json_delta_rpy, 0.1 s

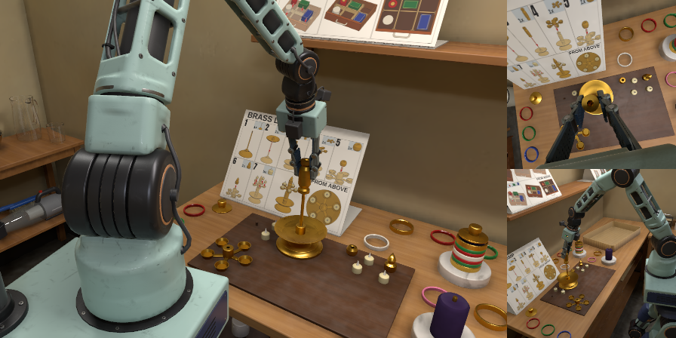R 568 -105 233, 33 -6 -94, -18 -98 0, 29. Base. Camera -314 -284 624, 86 31 -41, 35 -94 2

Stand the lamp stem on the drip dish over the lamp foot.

{"arm": {"position": {"x": 0.0, "y": 0.1, "z": -16.3}, "grip": 0.14}}
